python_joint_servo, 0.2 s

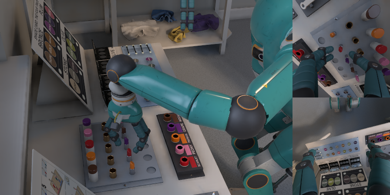R joints 137 55 -65 114 117 -100 4, 385 -49 256, 0 0 -100, 0 100 0, 126, tips 0 -75 146, 12 74 147, -12 74 147. L joints 90 76 -49 89 -92 98 15, 560 344 69, -4 1 -100, 94 -33 -4, 38, tips 0 28 146, 12 -27 147, -12 -27 146. Torso joints 318. Camera 517 1133 816, -1 -80 -60, -100 1 0
right.servo_j([2.390, 0.962, -1.140, 1.997, 2.047, -1.743, 0.076])
right.gripper.move(0.126)
right.move_thumb(0.000, -0.075, 0.146)
right.move_index(0.012, 0.074, 0.147)
right.move_middle(-0.012, 0.074, 0.147)
left.servo_j([1.578, 1.326, -0.860, 1.558, -1.614, 1.708, 0.258])
left.gripper.move(0.038)
left.move_thumb(0.000, 0.028, 0.146)
left.move_index(0.012, -0.027, 0.147)
left.move_middle(-0.012, -0.027, 0.146)
torso.move(0.318)

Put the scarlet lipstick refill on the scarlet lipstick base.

left.servo_j([1.538, 1.312, -0.872, 1.556, -1.638, 1.662, 0.256])
left.gripper.move(0.027)
left.move_thumb(0.000, 0.023, 0.146)
left.move_index(0.012, -0.022, 0.147)
left.move_middle(-0.012, -0.023, 0.146)
